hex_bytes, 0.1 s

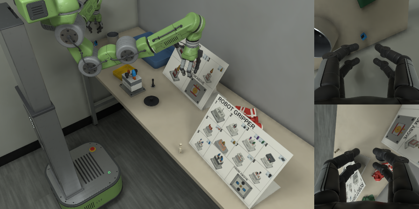R 151 804 1105, 0 100 0, 55 0 83, 27, tips 19 -21 146, 18 21 147, -18 22 147, -18 -21 147. L -462 995 1895, -19 97 15, -97 -16 -20, 32, tips 19 24 146, 18 -24 146, -18 -23 146, -18 24 147. Base. Camera 1124, 0 68 74, 100 1 0

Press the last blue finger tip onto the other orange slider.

800800800800800800C938008008008008008008008008008008008007F68088437F97F3714BE4800800800800800800800800800800800800800800800
